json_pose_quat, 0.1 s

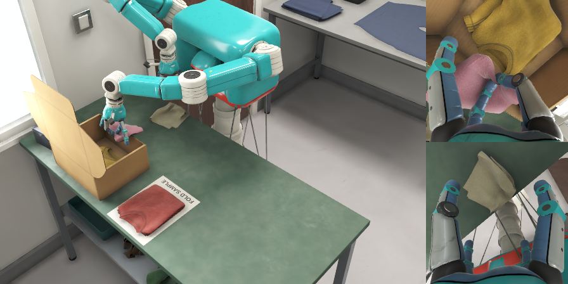R 225 -100 149, 0 1 -100, -100 -9 0, 126, tips 0 -73 123, 73 0 123, 0 73 123, -73 0 123. L 557 -23 127, 19 -2 -98, 98 9 19, 0, tips 0 4 122, 76 0 122, 0 -8 120, -76 0 122. Base. Camera 1192 1290 1257, -50 -58 -64, -74 67 -3
{"right": {"position": [0.225, -0.100, 0.149], "rotation": [0.003, -0.739, 0.674, 0.001], "gripper": 0.126, "thumb": [0.000, -0.073, 0.123], "index": [0.073, 0.000, 0.123], "middle": [0.000, 0.073, 0.123], "ring": [-0.073, 0.000, 0.123]}, "left": {"position": [0.557, -0.023, 0.127], "rotation": [0.077, 0.674, 0.733, 0.057], "gripper": 0.000, "thumb": [0.000, 0.004, 0.122], "index": [0.076, 0.000, 0.122], "middle": [0.000, -0.008, 0.120], "ring": [-0.076, 0.000, 0.122]}, "base": [0.000, 0.000, 0.000]}

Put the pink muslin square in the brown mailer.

{"right": {"index": [0.072, 0.000, 0.123], "middle": [0.000, 0.073, 0.122], "ring": [-0.072, 0.000, 0.123]}, "left": {"position": [0.571, -0.022, 0.116], "rotation": [0.088, 0.673, 0.731, 0.069], "thumb": [0.000, -0.024, 0.096], "middle": [0.000, 0.028, 0.085], "ring": [-0.075, 0.000, 0.122]}}
